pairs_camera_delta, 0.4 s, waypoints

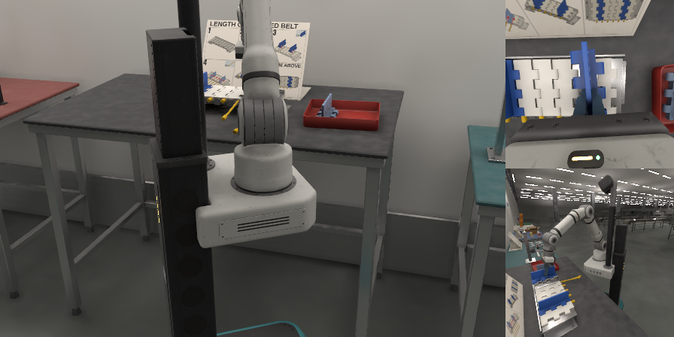R 7 -324 1896, 8 79 61, 97 8 -23, 8. Base. Camera 585, -2 -92 -40

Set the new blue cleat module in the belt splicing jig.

position x=-16 y=+16 z=+3 rotation rx=+0.1 ry=+3.4 rz=+1.5 grip=-8 | base forward=+0 left=+0 turn_left=+0.0
